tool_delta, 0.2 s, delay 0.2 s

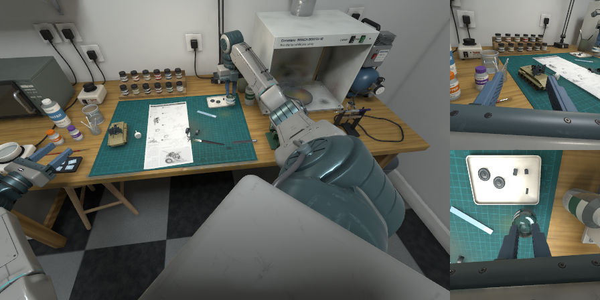R 27 486 776, 0 100 1, 96 0 28, 19. L -537 476 423, 31 4 95, 95 0 -31, 64. Camera 582, 0 75 66, 100 0 0

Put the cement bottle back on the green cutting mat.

R440520520500499489490 L500500500500500500500
